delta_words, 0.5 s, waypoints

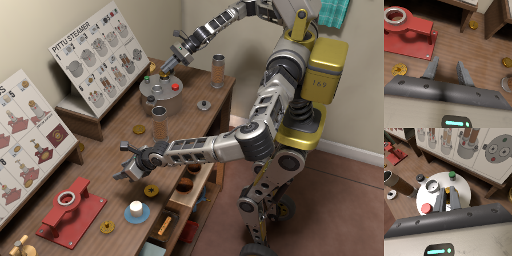R -109 888 1335, -74 55 -38, -45 0 89, 10. L -226 938 814, -68 68 28, 38 0 93, 44. Base. Camera 1051, 0 68 74, 100 -1 0

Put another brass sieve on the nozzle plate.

R right 0 close 10 L left 23 down 49 near 143 tipnear 1 ccw 9 tipright 2
